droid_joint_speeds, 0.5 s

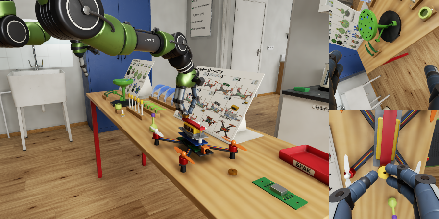R joints -13 12 74 -13 -49 -159, 591 -125 923, -3 0 -100, -100 5 3, 11, tips 0 -18 148, 12 10 147, -12 10 147. L joints 34 0 109 0 -103 0, 483 494 1065, 59 41 -70, -58 -39 -72, 126, tips 0 75 145, 12 -74 147, -12 -74 147. Torso joints 830. Base. Camera 47 -690 1148, 59 76 -27, 79 -62 -1

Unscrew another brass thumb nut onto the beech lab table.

[-0.12, 0.37, -0.53, -0.61, -1.10, 2.14, 0.97, 0.000, 0.005, -0.002, 0.000, 0.000, 0.000, 0.000, 0.000, 0.000, 0.00, 0.00, 0.00, 0.00, 0.00, 0.00, 0.00, 0.000, 0.000, 0.000, 0.000, 0.000, 0.000, 0.000, 0.000, 0.000, 0.000, 0.000, 0.000, 0.000]
